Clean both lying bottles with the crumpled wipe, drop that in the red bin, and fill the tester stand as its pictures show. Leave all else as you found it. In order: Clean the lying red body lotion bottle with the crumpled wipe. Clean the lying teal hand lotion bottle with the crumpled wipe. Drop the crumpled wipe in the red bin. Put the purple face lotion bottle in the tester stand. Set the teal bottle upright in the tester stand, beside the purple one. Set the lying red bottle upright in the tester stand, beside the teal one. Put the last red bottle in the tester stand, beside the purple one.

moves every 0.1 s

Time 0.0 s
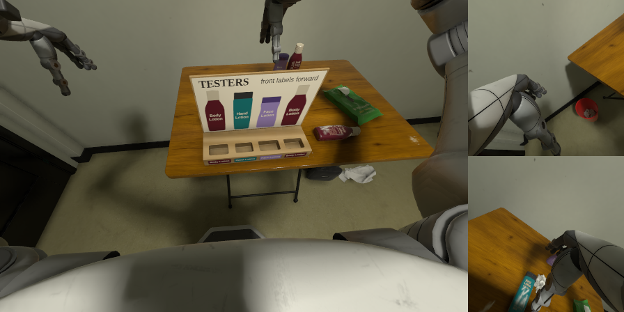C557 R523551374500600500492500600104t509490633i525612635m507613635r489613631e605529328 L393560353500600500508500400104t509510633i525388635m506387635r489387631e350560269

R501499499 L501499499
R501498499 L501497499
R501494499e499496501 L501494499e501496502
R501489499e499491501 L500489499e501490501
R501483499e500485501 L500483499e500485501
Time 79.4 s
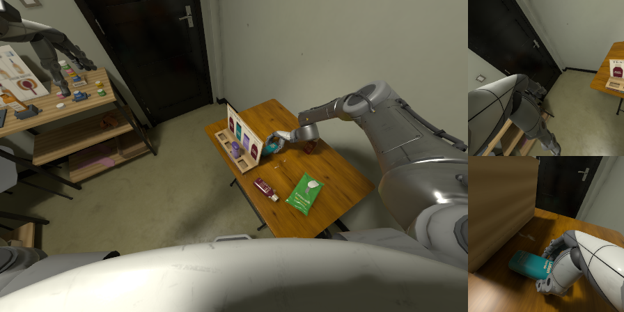C557 R553687387466592479448500585045t513519634i525580635m506580635r489580632e590569333 L393561352500600500508500400104t509510633i525388635m506387635r489387631e350560269

R500482498501500499500t503530492
R501469495503500495500t503530492
R502458490505500492500t503529492
R503448486508500488500t503529492
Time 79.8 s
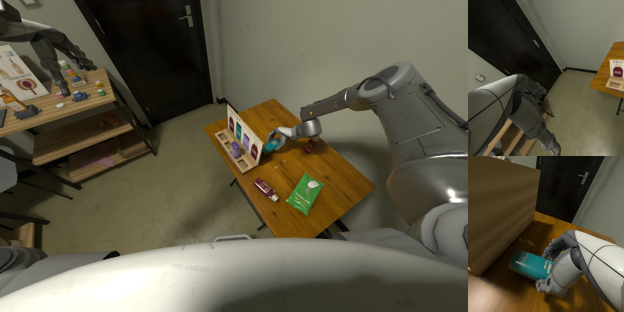C557 R554677385472595483448500585044t513520634i525580635m506580635r489580632e596555333 L393561352500600500508500400104t509510633i525388635m506387635r489387631e350560268

R502445482509500485500t503530492i498481496m500489497
R502444481510500483500t503530492
R502444481510499483500t503531492
R503445481510499483500t503531492m500489497e521458480
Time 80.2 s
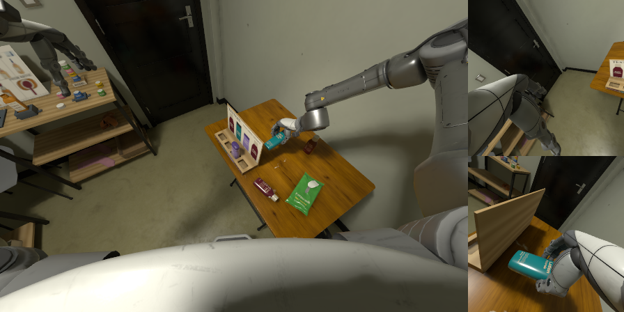C557 R556655379494600498448499585044t513519634i525579636m507580635r489580632e607533327 L393561352500600500508500400104t509510633i525388635m506387635r489387631e350560269

R502446481509499483500t503531492e518464480
R499448481509499483500t503531492e510467484
R493450484510499484500t503531492e496466492
R480458491510498484500t503531492e481473505
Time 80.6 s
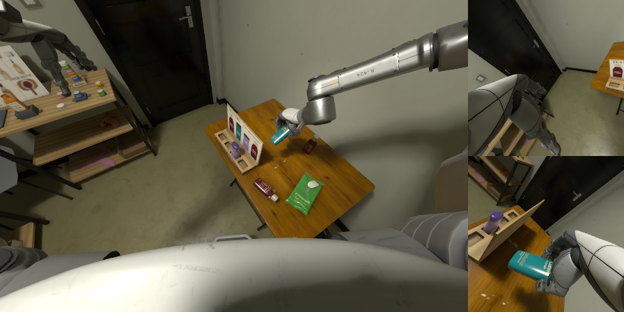C557 R556634373517598512447498585044t513519634i525579636m507580635r489580632e613519319 L393561352500600500508500400104t509510633i525388635m506387635r489387631e350560269

R466465499511497483500t503531492e464480518
R454472504511496483500t503531492
R447475507511495484500t503531492
R445477509511495484500t503531492
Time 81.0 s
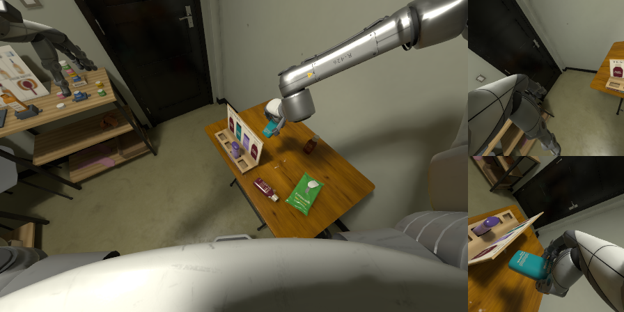C557 R541621375537588529442498582044t513519634i525579636m507580635r489580632e596512327 L393561352500600500508500400104t509510633i525388635m506387635r489387631e350560269

R445477508511495484500t503531492
R446477508512495484500t503531492
R447479507512495485500t503531492
R451486508511496486500t503531492
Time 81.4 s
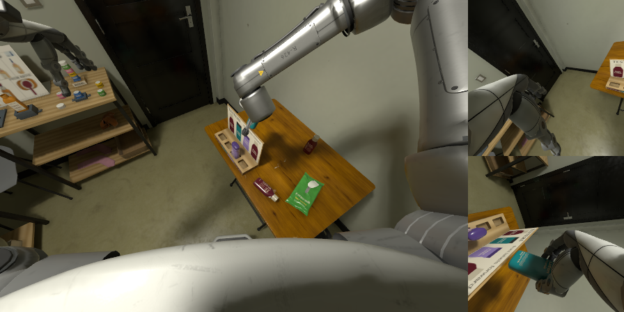C557 R519611379553572545436499577044t513519634i525579636m507580635r489580632e567509335 L393561352500600500508500400104t509510633i525388635m506387635r489387631e350560269

R456497508510497487500t503531492
R464516508508499489500t503531492
R472534507506502492500t503531492
R479548506505504493500t503531492
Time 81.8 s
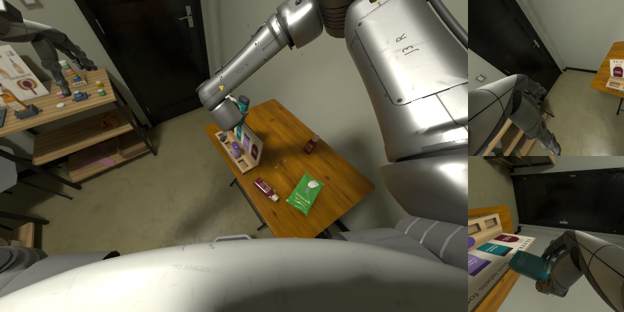C557 R504616383563558552436500577044t513519634i525579636m507580635r489580632e544517338 L393561352500600500508500400104t509510633i525388635m506387635r489387631e351560269

R482554506505504494500t503531492
R482556505505504495500t503531492
R482556505505504495500t503531492
R482556505504504495500t503531492
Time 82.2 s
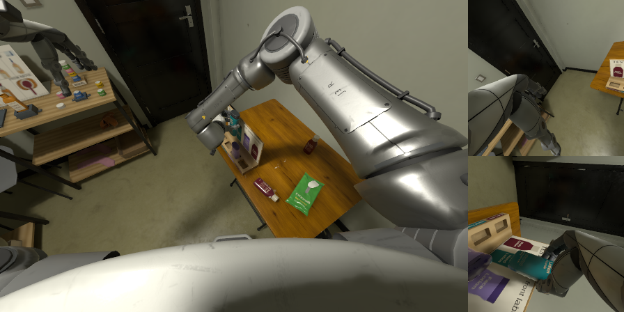C557 R496638386571548551441500581044t513519634i525579636m507580635r489580632e526541337 L394561352500600500508500400104t509510633i525388635m506387635r489387631e351560269

R484556505504504495500t503531492
R486552505504504496500t503531492e477567482
R489546504503503497500t503531492e488564482
R495535502t503531492e499551487
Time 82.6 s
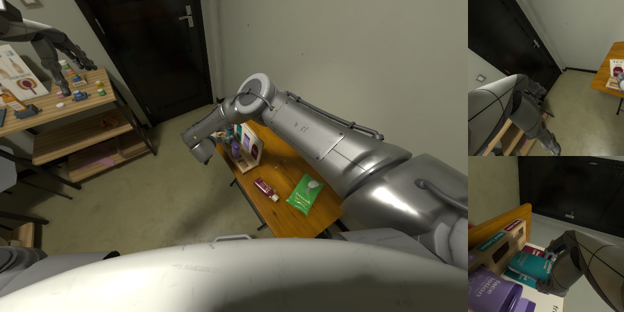C557 R489658388578540548447500585044t513519634i525579636m507580635r489580632e516567330 L394561352500600500508500400104t509510633i525388635m506387635r489387631e351560269

R500523501501500500500t503531492e504535491
R503511500t503531492e505520496
R503504500t503531492
Rt503531492
